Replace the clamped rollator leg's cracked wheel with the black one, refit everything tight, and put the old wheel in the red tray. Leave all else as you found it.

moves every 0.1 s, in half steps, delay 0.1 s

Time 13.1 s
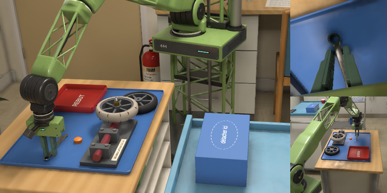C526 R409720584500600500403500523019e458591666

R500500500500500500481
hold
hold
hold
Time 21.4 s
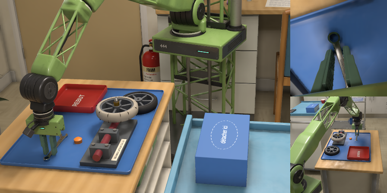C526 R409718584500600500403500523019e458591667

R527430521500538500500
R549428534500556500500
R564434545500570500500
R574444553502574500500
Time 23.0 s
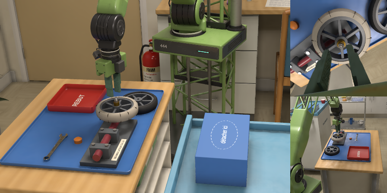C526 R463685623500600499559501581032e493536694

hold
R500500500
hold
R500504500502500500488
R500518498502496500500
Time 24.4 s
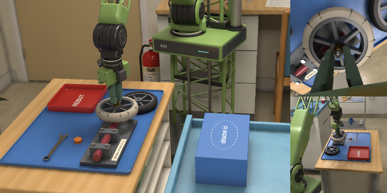C526 R463694623500600500563500578019e491540690

hold
hold
R500500500500500500497
R500500500500500500497
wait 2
R498500500500466500500
R498500500500432500500
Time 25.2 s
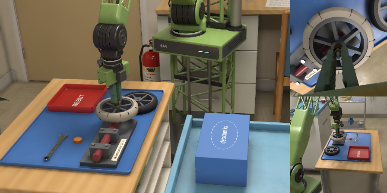C526 R463694623500600500561500580013e491540690

R498500500500420500500
R498500500500420500500
R498500500500420500500
R498500500500418500500
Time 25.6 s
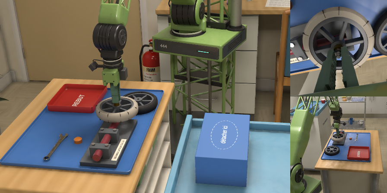C526 R463694623500600500513500599013e491540690

R498500498500418502500
R498500498500420502500
R498500498500420500500
R498500498500418500500
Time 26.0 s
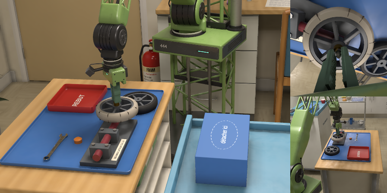C526 R463694624500600500455500589013e492540690

R498500498498418500500
R500500498498420500500
R500500498500420500500
R500500498500420500500
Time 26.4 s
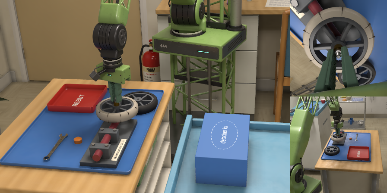C526 R463694624500600500412500547013e491540690

R500500498500420500500
R500500498500418500500
R500500498498418500500
R500500498498420500500
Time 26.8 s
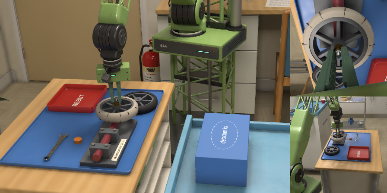C526 R463693624500600501401500489013e491540690

R500500498500420500500
R502500498500420500500
R502500498500420500500
R502500498500420500500
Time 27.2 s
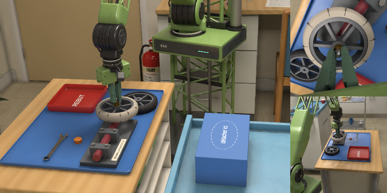C526 R463693624500600500430500429013e491540690

R502500498500420500500
R502500498500420500500
R502500500500420500500
R502500500500418500500
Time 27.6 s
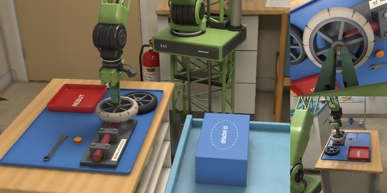C526 R463693623500600501475500403013e491540690

R502500500500418498500
R502500500500420498500
R502500500500420500500
R502500500500420500500
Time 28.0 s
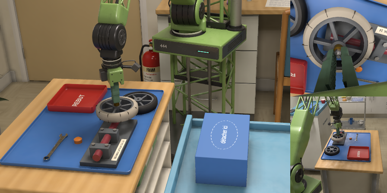C526 R463693623500600500535500406013e491540690

R502500500500420500500
R502500500500438500500
R502500502500470500500
hold
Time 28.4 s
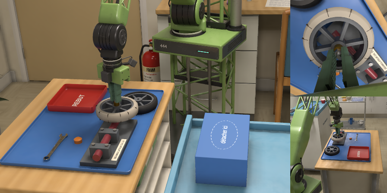C526 R463693623500600500579500439013e491540690

hold
R500500500500500500500
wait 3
R500500500500500500508
hold
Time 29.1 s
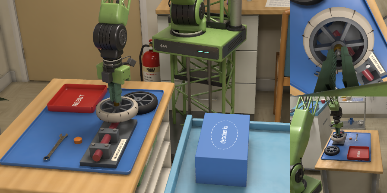C526 R463693623499600500582500442013e492540690

hold
hold
R500500500500504500500
R502500500500530498500
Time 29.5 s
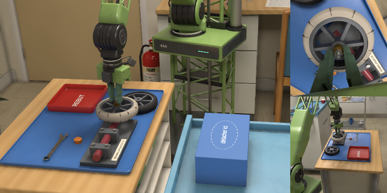C526 R463693623499600500581500442021e492540690

R502500500500562498500
R502500502500578500500
R502500502500582500500
R500500500500582500500
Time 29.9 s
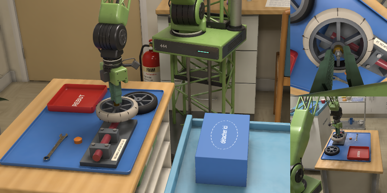C526 R464693623500600500540500408021e492540690

R498500498500582500500
R500500500500582500500
R500500500500582500500
R500500500500582500500
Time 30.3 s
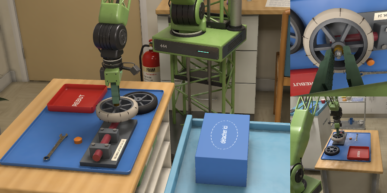C526 R463693623500600500487500401021e492540690

R500500500500582500500
R500500500500582500500
R500500500500584500500
R500500500500584500500
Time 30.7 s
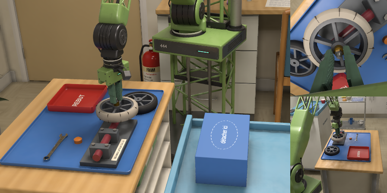C526 R463693623500600500431500427021e492540690

R500500500500582500500
R500500500500582500500
R500500500500582498500
R500500500500582498500
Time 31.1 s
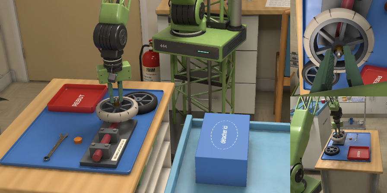C526 R463693623500600500402500481021e492540690

R500500500500582500500
R500500500500582500500
R500500500500582500500
R500500500500582500500
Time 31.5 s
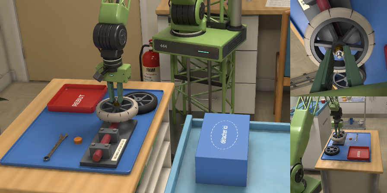C526 R463693623500600500409500542021e491540690

R502500500500582500500
R500500500500582500500
R500500500500582500500
R500500500500582500500
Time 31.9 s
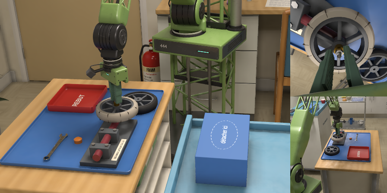C526 R463693623500600500451500587021e492540690

R500500500500582500500
R500500500500582500500
R500500500500582500500
R500500500500582500500
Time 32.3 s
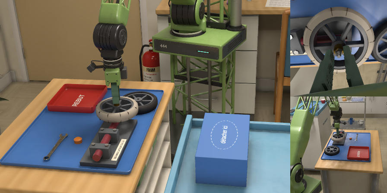C526 R463693623500600500511500599021e492540690

R500500500500582500500
R500500500500584500500
R500500500500584500500
R500500500500582500500
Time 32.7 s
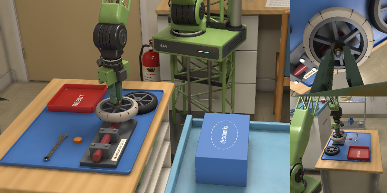C526 R463693623500600500567500574021e492540690

R500500500500572500500
R500500500500540500500
R500500500500512500500
hold
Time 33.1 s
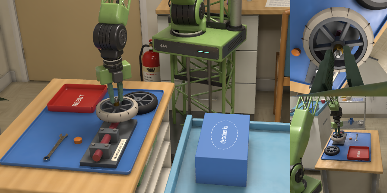C526 R463693623500600500591500541021e492540690

hold
hold
hold
R498500500
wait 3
R500500500500500500489
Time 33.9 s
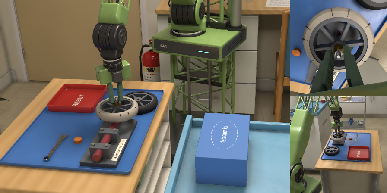C526 R463693623500600500591500541021e491540690

hold
hold
hold
R500500500500490500500
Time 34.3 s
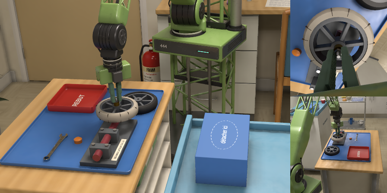C526 R463693623500600500591500541013e491540690

R500500500500458500500
R500500500500430500500
R500500500500420500500
R500500500500418500500
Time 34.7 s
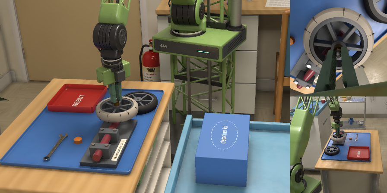C526 R463693623500600500571500571012e492540690

R500500500500418500500
R500500500500418500500
R500500500500418500500
R500500500500418500500
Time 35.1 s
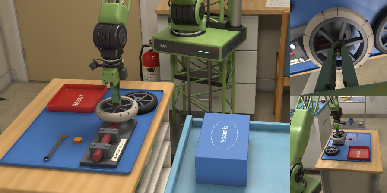C526 R463693623500600500516500599012e492540690

R500500500500418500500
R500500500500418500500
R500500500500418500500
R500500500500416500500
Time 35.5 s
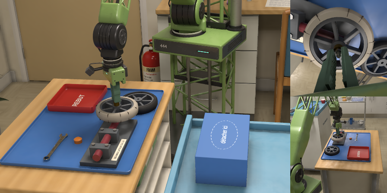C526 R463693623500600500456500590012e492540690

R500500498500416500500
R500500498500418500500
R500500498500418500500
R500500498500418500500
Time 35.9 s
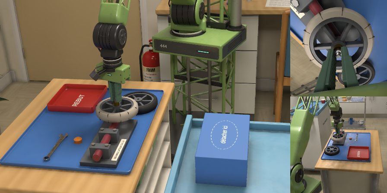C526 R463693623500600500408500539012e492540690

R500500498500418500500
R500500498500418500500
R500500498500418500500
R500500498500418500500
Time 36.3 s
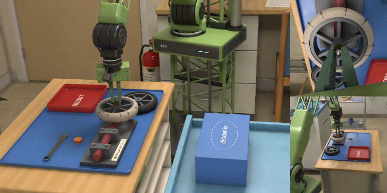C526 R463693623500600500401500486012e491540690

R500500498500418500500
R500500498500418500500
R500500498500418500500
R502500498498418500500
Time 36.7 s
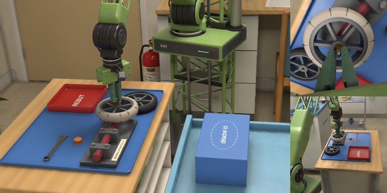C526 R463693623500600500427500431012e491540690

R502500500498418500500
R500500500500418500500
R500500500500416500500
R502500500500416500500
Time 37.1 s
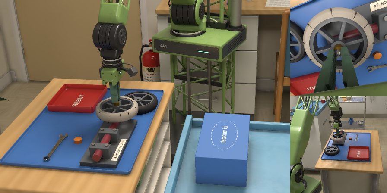C526 R463693623500600500481500402012e491539690

R502500500500418500500
R502500500500418500500
R500500500500418500500
R500500500500418500500
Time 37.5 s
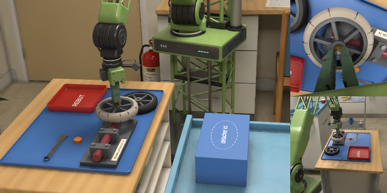C526 R463693623500600500542500409012e491539690

R500500500500418500500
R502500500500440500500
R500500500500472500500
hold
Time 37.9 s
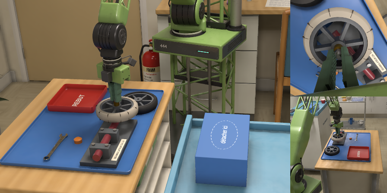C526 R463693623500600500581500441012e491539690

hold
R500500500500502500508
hold
hold
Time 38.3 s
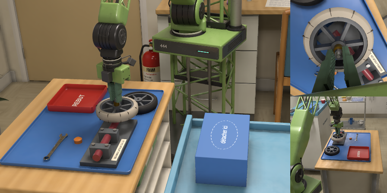C526 R463693623500600500581500441021e491539690

hold
R500500500500508500500
R500500500500538500500
R500500500500568500500
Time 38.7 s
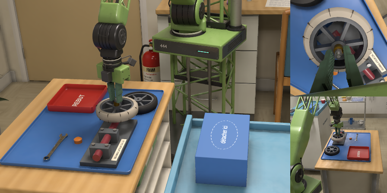C526 R463693623500600500577500437021e491539690

R500500500500580500500
R500500500500582500500
R500500500500582500500
R500500500500582500500
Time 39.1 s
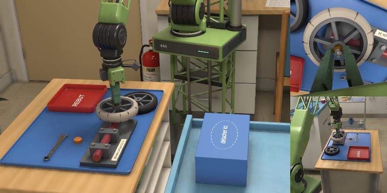C526 R463693623500600500528500404021e491539690

R500500500500582500500
R500500500500582500500
R500500500500582500500
R500500500500582500500
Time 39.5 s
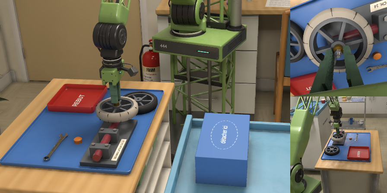C526 R463693623500600500467500406021e492539690

R500500500500582500500
R500500500500582500500
R500500500500582500500
R500500500500582500500
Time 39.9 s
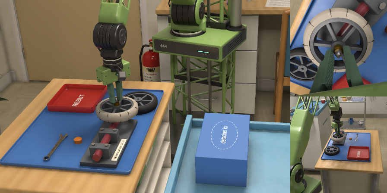C526 R463693623500600500418500442021e492539690

R500500500500582500500
R500500500500582500500
R500500500500582500500
R500500500500582500500
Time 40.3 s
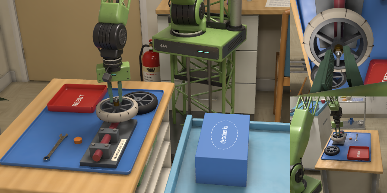C526 R463693623500600500400500509021e492540690

R500500500500582500500
R500500500500584500500
R500500500498584500500
R500500500498582500500
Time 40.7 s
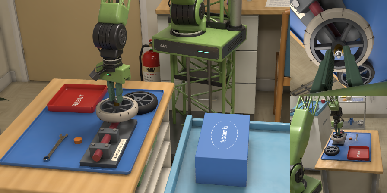C526 R463693623500600500420500560021e492540690

R500500502500582500500
R500500500500582498500
R500500500500582498500
R500500500500582500500
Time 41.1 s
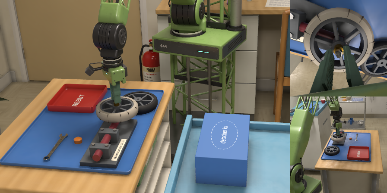C526 R463693623500600500469500595021e491539690

R500500500500582500500
R500500500500582500500
R500500500500582500500
R502502500500582500500
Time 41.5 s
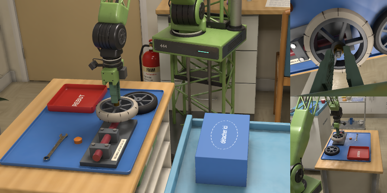C526 R463693623500600500531500595021e491539690

R500500500500582500500
R500500500500582500500
R500500500500582500500
R500500500500564500500
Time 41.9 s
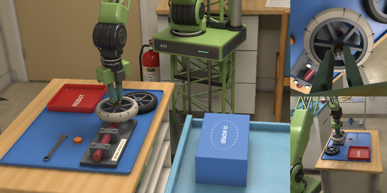C526 R463693623500600500580500560021e491539690

R500500500500532500500
hold
hold
R500500500500498500489
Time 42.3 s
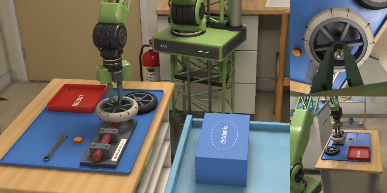C526 R463693623500600500591500541021e492539690

hold
hold
hold
hold
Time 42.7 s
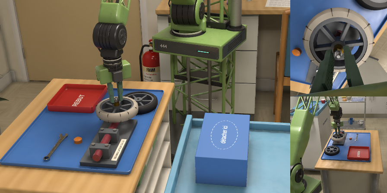C526 R463693623500600500591500541018e492539690

hold
R500500500500494500500
R500500500500466500500
R500500500500436500500
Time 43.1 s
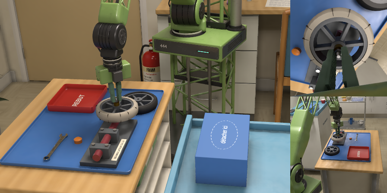C526 R463693623500600500589500546012e491540690

R500500500500420500500
R500500500500418500500
R500500500500418500500
R500500500500418500500
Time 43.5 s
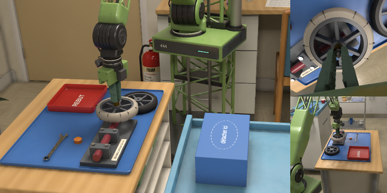C526 R463693623500600500549500587012e491540690

R500500500500418500500
R500500500500418500500
R500500500500418500500
R500500500500418500500
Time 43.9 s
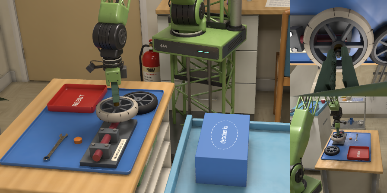C526 R463693623500600500481500598012e491539690

R500500500500416500500
R500500500500416500500
R500500500500418500500
R500500500500418500500
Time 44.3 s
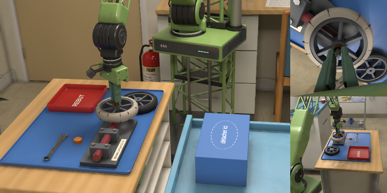C526 R463693623500600500427500568012e491539690

R500500500500418500500
R500500500500418500500
R500500500500418500500
R500500500500418500500
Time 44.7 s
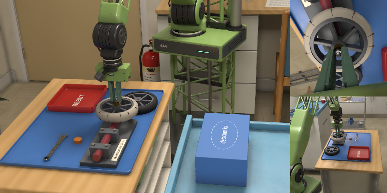C526 R463693623500600500402500520012e491539690

R500500500500418500500
R500500500500418500500
R500500500500418500500
R500500500500418500500
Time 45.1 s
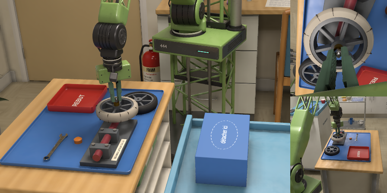C526 R463693623500600500409500459012e492539690

R500500500500418500500
R500500500500418500500
R500500500500418500500
R500500500500418500500
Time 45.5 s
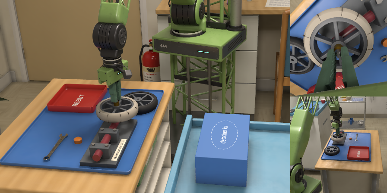C526 R463693623500600500456500410012e492539690

R500500500500416500500
R500500500500416500500
R500500500500418500500
R500500500500418500500
